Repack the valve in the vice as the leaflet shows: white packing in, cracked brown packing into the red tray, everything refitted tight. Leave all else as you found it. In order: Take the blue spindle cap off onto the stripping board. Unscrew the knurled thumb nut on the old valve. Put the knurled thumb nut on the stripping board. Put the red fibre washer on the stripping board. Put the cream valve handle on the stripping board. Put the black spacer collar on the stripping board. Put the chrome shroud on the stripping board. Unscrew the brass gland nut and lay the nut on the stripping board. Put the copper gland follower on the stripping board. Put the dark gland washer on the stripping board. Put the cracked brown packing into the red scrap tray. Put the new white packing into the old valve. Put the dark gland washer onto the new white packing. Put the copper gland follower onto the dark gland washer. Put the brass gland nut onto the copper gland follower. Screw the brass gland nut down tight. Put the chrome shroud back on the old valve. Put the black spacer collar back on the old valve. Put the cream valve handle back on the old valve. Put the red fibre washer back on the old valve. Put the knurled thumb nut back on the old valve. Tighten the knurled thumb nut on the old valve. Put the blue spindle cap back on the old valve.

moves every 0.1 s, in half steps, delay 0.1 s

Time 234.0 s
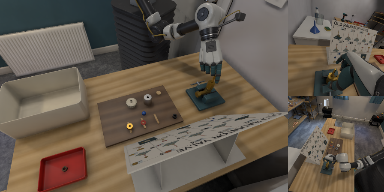C552 R577607362533594490480496402045t514506625i515587625m506543574r490541562l478541557e526608445

R424482499500512500500r500500502
R404518497500518500500r500500502
R392544496500520500500l501499501
R392544496500520500500r500499501
R394544496500520502500
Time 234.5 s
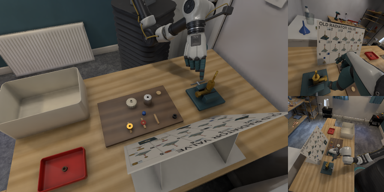C552 R559604361532594486470496405044t515506624i515587626m506543574r490541565l478540559e514612440

R394544496500520502500
R394544496500520500500
R392542496500520500500
R392542496500520500500
R394542496500520500500
